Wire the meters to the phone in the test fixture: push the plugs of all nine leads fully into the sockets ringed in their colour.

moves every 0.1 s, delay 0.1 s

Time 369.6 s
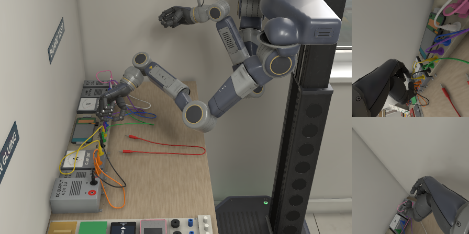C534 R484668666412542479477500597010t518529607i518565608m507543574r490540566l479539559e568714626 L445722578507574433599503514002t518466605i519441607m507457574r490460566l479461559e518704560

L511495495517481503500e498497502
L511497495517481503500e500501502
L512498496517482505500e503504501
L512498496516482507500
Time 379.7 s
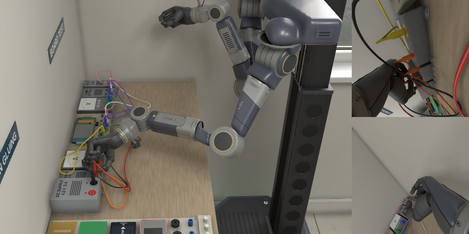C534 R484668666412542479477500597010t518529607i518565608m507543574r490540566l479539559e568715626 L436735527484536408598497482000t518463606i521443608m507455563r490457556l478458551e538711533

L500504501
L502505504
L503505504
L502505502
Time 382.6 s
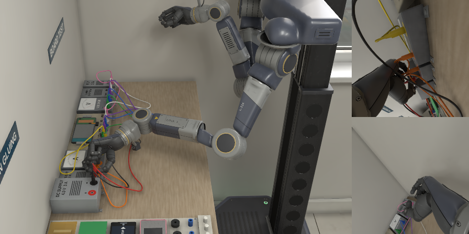C534 R484668666412542479477500597010t518529607i518565608m507543574r490540566l479539559e568715626 L436736527482536408598502482000t518463606i519443608m507455563r490457556l478458551e540712533

L500504500i503514491
L501504502
L501504504
L501504503
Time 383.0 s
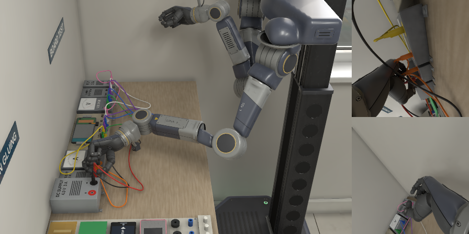C534 R484668666412542479477500597010t518529607i518565608m507543574r490540566l479539559e568715626 L435736526482536408598502481000t518463606i519443608m507455563r490457556l478458551e540712533

L501505502
hold
hold
hold
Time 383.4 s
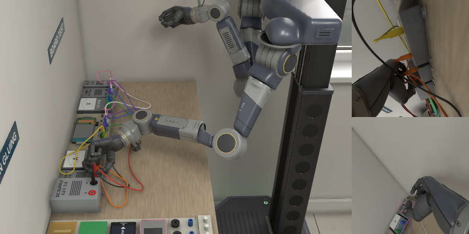C534 R484668666412542479477500597010t518529607i518565608m507543574r490540566l479539559e568715626 L435736526482536409598502481000t518463606i519443608m507455563r490457556l478458551e540712533

hold
L501504503
hold
L501504503
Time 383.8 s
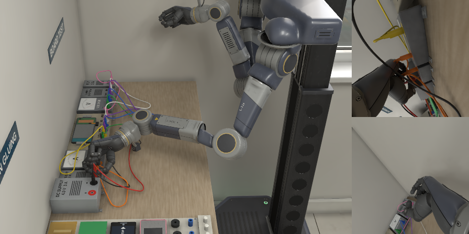C534 R484668666412542479477500597010t518529607i518565608m507543574r490540566l479539559e568715626 L435736526481536409598502481000t518463606i519443608m507455563r490457556l478458551e540712533

hold
L501504503
hold
hold
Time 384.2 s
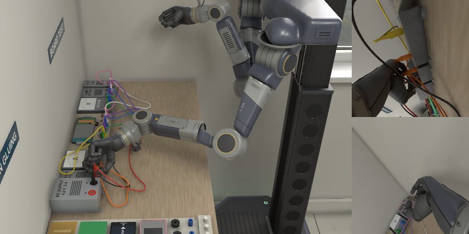C534 R484668666412542479477500597010t518529607i518565608m507543574r490540566l479539559e568715626 L436737527481536409598502481000t518463606i519443608m507455563r490457556l478458551e540713533

hold
L501498502
L501493501
L500494500
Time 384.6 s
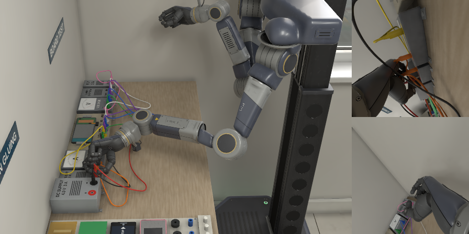C534 R484668666412542479477500597010t518529607i518565608m507543574r490540566l479539559e568715626 L436736527481536409598502481000t518463606i519443608m507455563r490457556l478458551e540713533

L499497500
L500500500t501490495i502510494
L501503501t501494497i501507496
L501503503t500494497
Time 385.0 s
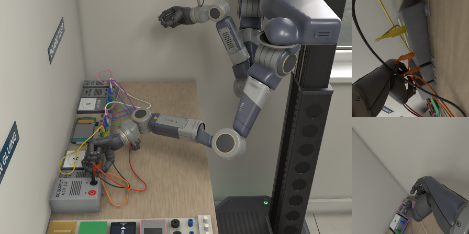C534 R484668666412542479477500597010t518529607i518565608m507543574r490540566l479539559e568714626 L435735526482535408598501481000t518463606i520443608m507455563r490457556l478458551e540712533

L502502504t501493497e497498499
L501502501t501491496i501509495
L499502499t501490495i502510494
L500502500t501488494i502511493
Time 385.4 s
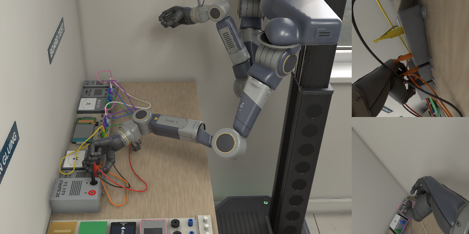C534 R484668666412542479477500597010t518529607i518565608m507543574r490540566l479539559e568714626 L435736526482535408598502481000t518464606i519443608m507455563r490457556l478458551e539712532

L501503503t501487493i502513492
L501503502t502486492i502514491
L501503501
hold
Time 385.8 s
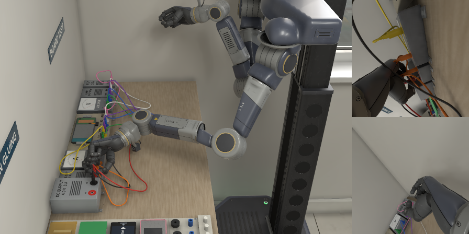C534 R484668666412542479477500597010t518529607i518565608m507543574r490540566l479539559e568714626 L435737526482536408598502481000t517463606i519443609m507455563r490457556l478458551e539712533

hold
hold
hold
L500502502
hold
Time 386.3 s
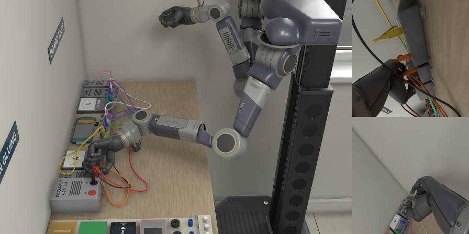C534 R484668666412542479477500597010t518529607i518565608m507543574r490540566l479539559e568714626 L435737526481536409598502481000t518463606i519443609m507455563r490457556l478458551e540712533

L500502502
L500503502
hold
hold
L500496502
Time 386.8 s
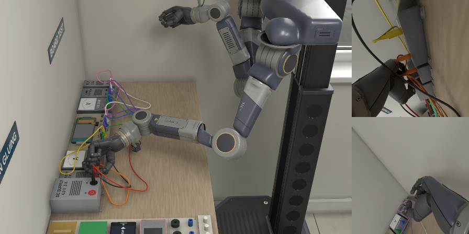C534 R484668666412542479477500597010t518529607i518565608m507543574r490540566l479539559e568714626 L435737526481536409598502481000t517463606i519443609m507455563r490457556l478458551e539712533

L500489502
L500489502
L501493502
L502496501t501490495i502511494
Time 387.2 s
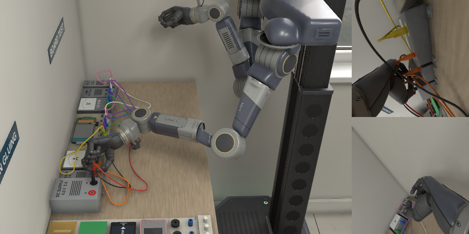C534 R484669666412542479477500597010t518529607i518565608m507543574r490540566l479539559e568714626 L435734527482535408598501481000t518463606i519443608m507455563r490457556l478458551e539712532

Lt500494497i501507496
hold
hold
Lt501493497
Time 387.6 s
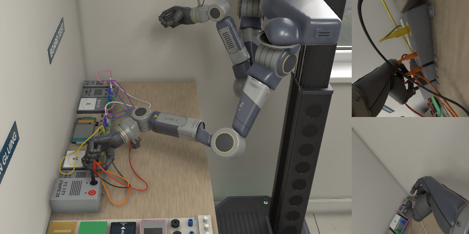C534 R484668666412542479477500597010t518529607i518565608m507543574r490540566l479539559e568714626 L435733527482535408598501481000t518464606i518443609m507455563r490457556l478458551e539711532

hold
hold
hold
hold
L502501501500500499500
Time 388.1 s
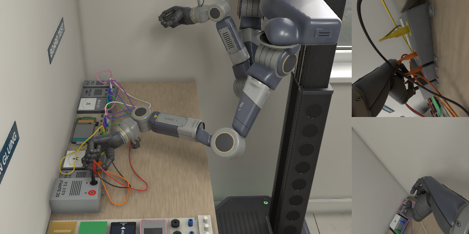C534 R484668666412542479477500597010t518529607i518565608m507543574r490540566l479539559e568714626 L435734527482535408598501481000t518464606i518444609m507455563r490457556l478458551e539711532

L503503502500500498500
L503503503500500498500
L502502503
L502502501
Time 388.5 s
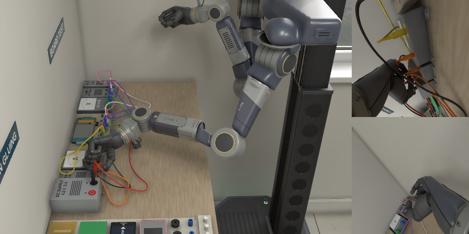C534 R484668666412542479477500597010t518529607i518565608m507543574r490540566l479539559e568714626 L436735527483535408598499481000t518464606i518444609m507455563r490457556l478458551e539712533

L501504501
L502503503t501492496i502508495
L502502504499499499500t501491495i502509494
L501503501t501490495i502510494
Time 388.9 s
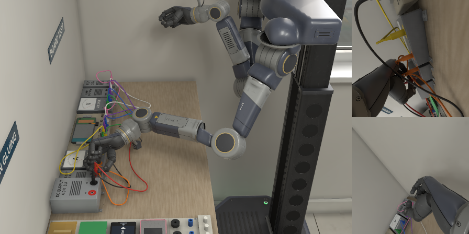C534 R484668666412542479477500597010t518529607i518565608m507543574r490540566l479539559e568714626 L436736528483536408598499482000t518464606i519444609m507455563r490457556l478458551e539712533

L499503499t501488494i502512493
L500503501t501487493i502513492
L501503503499500500500t502485492i503514491
L501504503
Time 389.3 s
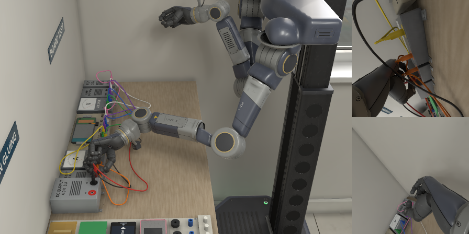C534 R484668666412542479477500597010t518529607i518565608m507543574r490540566l479539559e568715626 L436736527484536408598499482000t517463606i520444609m507455563r490457556l478458551e539712533

L501505502
hold
hold
hold
hold
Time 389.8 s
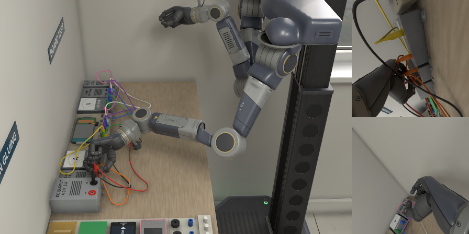C534 R484668666412542479477500597010t518529607i518565608m507543574r490540566l479539559e568715626 L436736527483536408598499482000t517463606i518443609m507455563r490457556l478458551e539712533

L502505503
hold
hold
L501506503
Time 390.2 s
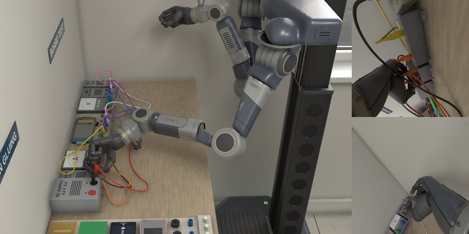C534 R484668666412542479477500597010t518529607i518565608m507543574r490540566l479539559e568715626 L436736527483536408598499482000t517463606i518443609m507455563r490457556l478458551e539712533

hold
hold
hold
L501501503
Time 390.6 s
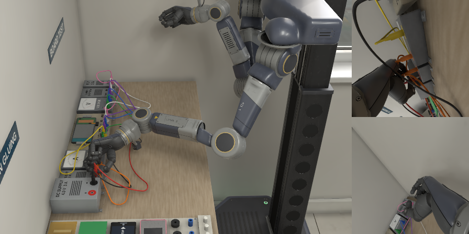C534 R484668666412542479477500597010t518529607i518565608m507543574r490540566l479539559e568715626 L436736527483536408598500482000t517463606i518443609m507455563r490457556l478458551e539712533

L501497503
L500496500
L498498498
L499501498
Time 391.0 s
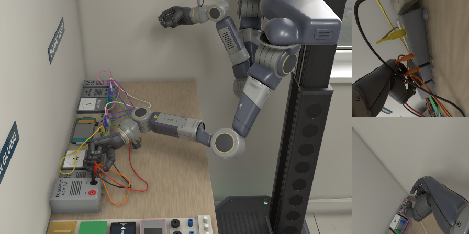C534 R484669666412542479477500597010t518529607i518565608m507543574r490540566l479539559e568714626 L436736527483536408598499482000t518463607i518444609m507455563r490457556l478458551e539712533

L500503500
L501503502
L502503502
L501503501
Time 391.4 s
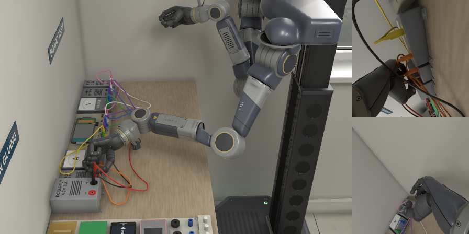C534 R484668666412542479477500597010t518529607i518565608m507543574r490540566l479539559e568714626 L436736527483536408598499482000t518463607i518444609m507455563r490457556l478458551e539712533

L500503500
L501504501
hold
L501505501
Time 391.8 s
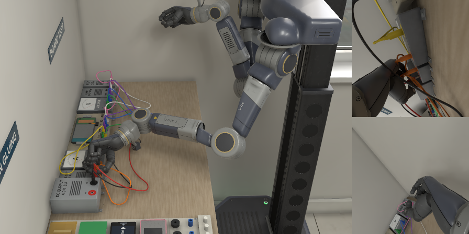C534 R484668666412542479477500597010t518529607i518565608m507543574r490540566l479539559e568714626 L436737527483536408598499482000t518463607i518444609m507455563r490457556l478458551e539712533

L501506501
hold
hold
hold
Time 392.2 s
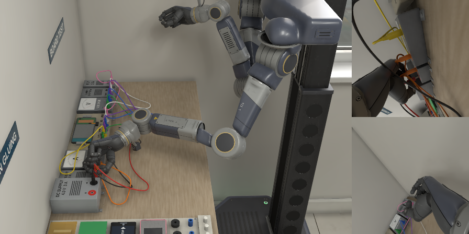C534 R484668666412542479477500597010t518529607i518565608m507543574r490540566l479539559e568714626 L436737527483536408598500482000t518463607i518444609m507455563r490457556l478458551e539712533

hold
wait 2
L501503500502500499500t503479486i505520485
L501502499505500500500t503477484i505522483
L501505499t503476483i505523482
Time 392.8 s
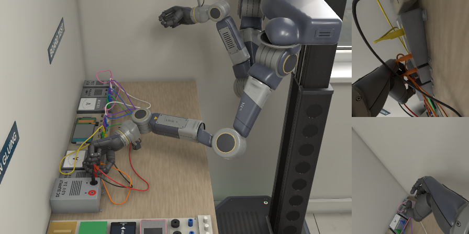C534 R484669666412542479477500597010t518529607i518565608m507543574r490540566l479539559e568715626 L435737527482541410598500481000t518463606i518444609m507455563r490457556l478458551e540712533

L502508500500499500500
L502511501i505523482
L502514500
L503517500
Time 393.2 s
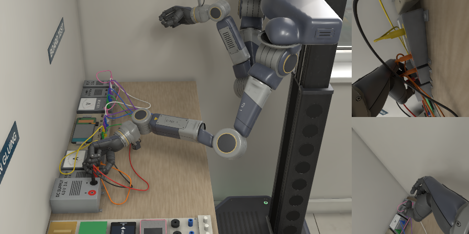C534 R485668667412542479477500597010t518529607i518565608m507543574r490540566l479539559e568714626 L435738527482541411598502481000t516462606i519443609m507455563r490457556l478458551e540713533

L503519500
L503520499e500501501
L503523499
L503526498
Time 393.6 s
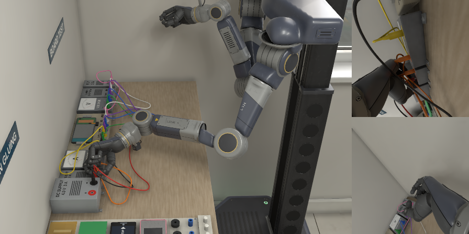C534 R485668667412542479477500597010t518529607i518565608m507543574r490540566l479539559e568715626 L436739527482543411598503481000t515462606i518443609m507455563r490457556l478458551e540713533

L503528498
L503528498
L502526498
L501518499
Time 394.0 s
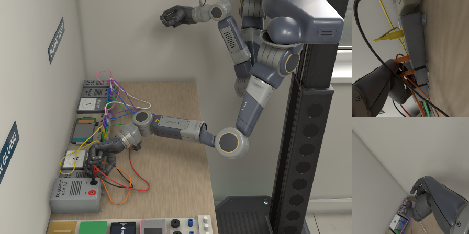C534 R486668667412542479477500597010t518529607i518565608m507543574r490540566l479539559e568715626 L436740527481544412598505481000t513462605i518443609m507455563r490457556l478458551e540713533

L500510499
L500508499
hold
hold
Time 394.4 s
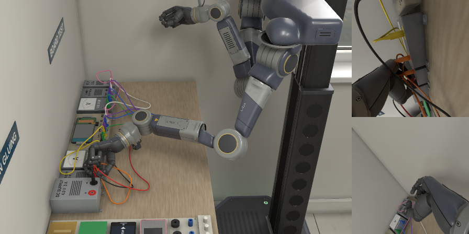C534 R485668666412542479477500597010t518529607i518565608m507543574r490540566l479539559e568715626 L436740527482545412598503481000t514462605i519443609m507455563r490457556l478458551e540713533

hold
Lt506484490i504517487m500500502r500501502l500501501
Lt504496498i501504495m500502507r500502506l501502505
Lt503507500i499494498m500501507r500503507
Lt503508501i499492499m500500506r500502507l500501503
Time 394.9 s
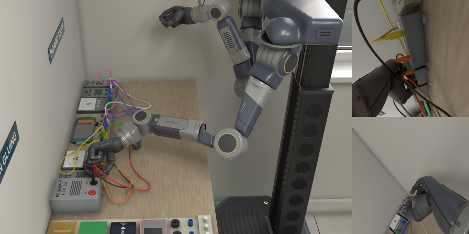C534 R485668666412542479477500597010t518529607i518565608m507543574r490540566l479539559e568714626 L436740527482544412598503481000t515463605i518443608m507456566r490458558l478459553e540713533

Lt502508502i499492501l500500502
Li500497501m499500502
Lt500501500m499500503r500500501l500500502
L501508500496499498500t500499500i500501500
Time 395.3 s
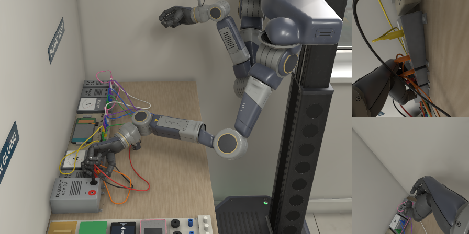C534 R485668666412542479477500597010t518529607i518565608m507543574r490540566l479539559e568714626 L435740527482544412598503481010t518471607i518435608m506457572r490460565l478460557e540713533

L501503499499499497500m500500502l500500502
L501498499501499497500
L501494499501499498500
L501492500501499499500l501501501
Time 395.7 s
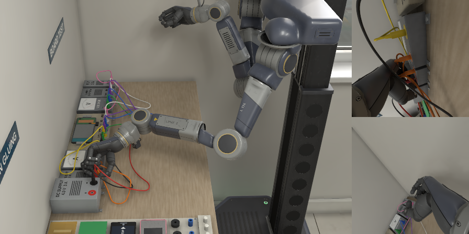C534 R484669666412542479477500597010t518529607i518565608m507543574r490540566l479539559e568714626 L435740527483549414598501481009t518470607i518435608m506457574r490460566l478460559e540712532

L502493501
L502496501500500500500
hold
hold
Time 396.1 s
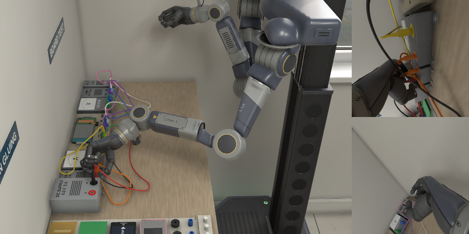C534 R484668666412542479477500597010t518529607i518565608m507543574r490540566l479539559e568714626 L436738527484550415598500482009t518470607i518435608m506457574r490460566l479461560e540712532

hold
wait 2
L501500501
hold
hold
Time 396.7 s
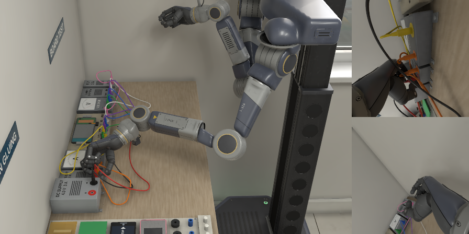C534 R484668666412542479477500597010t518529607i518565608m507543574r490540566l479539559e568714626 L436738527484550415598500482009t518470607i518435608m506457574r490460566l479461560e540712532

hold
Lt500495500i501505500
hold
Li500505500
Li500505500
Lt499504500i500505500
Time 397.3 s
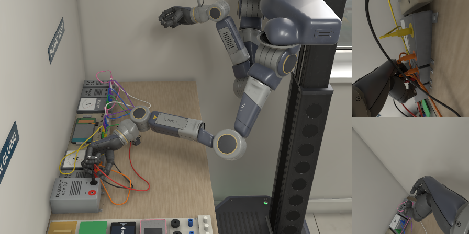C534 R484668666412542479477500597010t518529607i518565608m507543574r490540566l479539559e568714626 L436738527484550415598500482002t518466607i518440608m506457574r490460566l479461560e540712532

Lt500502499i501502499
Lt500497498i501504498m500500498r500499499l500500499
Lt501493497i501505496m500500497r500500497l500500497
Li501506496m500500497l501500497
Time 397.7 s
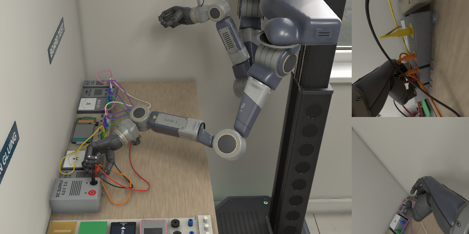C534 R484668666412542479477500597010t518529607i518565608m507543574r490540566l479539559e568714626 L435738527484550415598500482002t518467606i519443608m506457574r490460565l479461560e540712532

Lt500493497i501507497m500500497r500500497
Lm500500497r500500497l501499497
Lm500500497r500500497
Lt501496499i501505498m500500497r500500497l500500498
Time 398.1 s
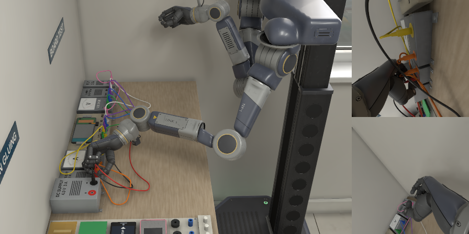C534 R484668666412542479477500597010t518529607i518565608m507543574r490540566l479539559e568714626 L435738527484550415598500482000t518465606i519444608m506457570r490460562l479461556e540712532

L501500500499500499500t501494497i501507496m500500497l500500498
L500502500498500499500t501490495i502510494m500500497r500499498
L500504501498500499500m500500497l500499498
L502507501t501488494i502512493m500499498r499499499
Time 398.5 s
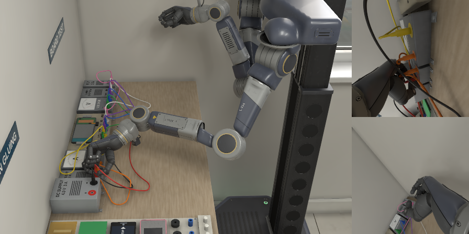C534 R484668666412542479477500597010t518529607i518565608m507543574r490540566l479539559e568714626 L435738527484549414598499482000t517465606i519444607m506457566r491460559l479460553e539712532

L503510500t502486493i503514492r499499499
L503512500t503484491i502516489m500499499l500499499
L503514500t504482490i502519487r500499499
L503516499t505481489i504520486r500499499
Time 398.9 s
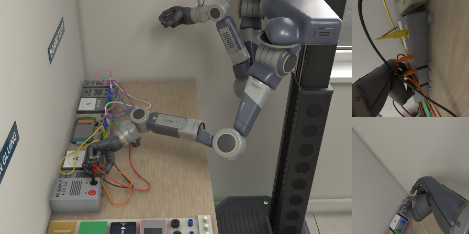C534 R485668667412542479477500597010t518529607i518565608m507543574r490540566l479539559e568715626 L435740527484548414598500481000t515463604i519444607m506456563r490459557l478459552e540712533

L503518499t506479487i505522484r500499499
L504521499r500499499
L504523499r500499499
L503526498
